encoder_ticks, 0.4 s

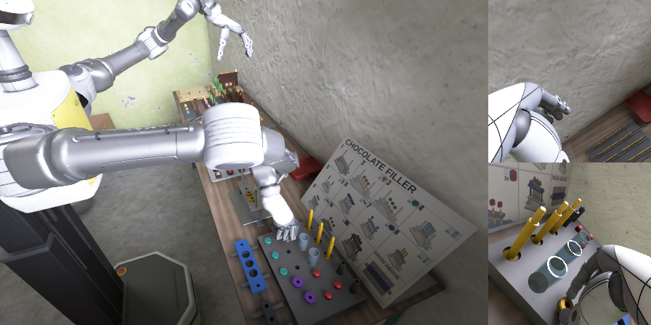R joints 92 40 -121 79 -96 76 -43, 615 -277 39, -10 -2 -99, 18 -98 0, 6, tips 17 35 123, 19 66 124, 7 47 74, -11 45 66. L joints 80 65 -42 113 73 -97 60, 656 250 472, 0 0 -100, -100 0 0, 104, tips 9 10 133, 25 -112 135, 6 -113 135, -11 -113 131. Torso joints 744. Base. Camera 371 -698 697, 24 76 -60, 94 -33 -4
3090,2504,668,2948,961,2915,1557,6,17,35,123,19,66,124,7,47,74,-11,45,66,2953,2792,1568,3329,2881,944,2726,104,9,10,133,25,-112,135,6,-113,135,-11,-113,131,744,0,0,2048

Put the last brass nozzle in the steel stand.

3186,2551,670,3028,992,2952,1530,0,18,48,118,21,53,118,7,47,71,-11,46,63,2953,2793,1569,3329,2881,944,2726,104,9,10,133,25,-112,135,6,-113,135,-11,-113,131,744,0,0,2048
